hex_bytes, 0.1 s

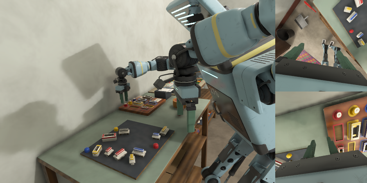R -134 431 1179, 0 100 0, 55 0 83, 38. L 132 271 517, 0 100 0, -2 0 100, 110. Base. Camera 539, -3 30 95, 100 9 0

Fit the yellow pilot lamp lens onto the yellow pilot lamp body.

7886EC804800800800A6F800800800800800800000800800800
